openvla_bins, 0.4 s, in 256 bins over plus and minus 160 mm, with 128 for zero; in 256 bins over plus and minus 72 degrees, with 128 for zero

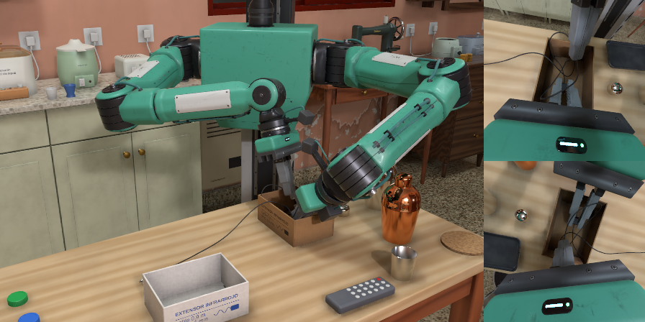R 102 61 1077, 24 97 7, -57 20 -80, 0. L 122 109 1034, -35 43 83, 88 -17 45, 11. Camera 1308, 0 -94 -35

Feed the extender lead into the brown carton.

134 157 132 115 74 124 0 128 128 128 128 128 128 17
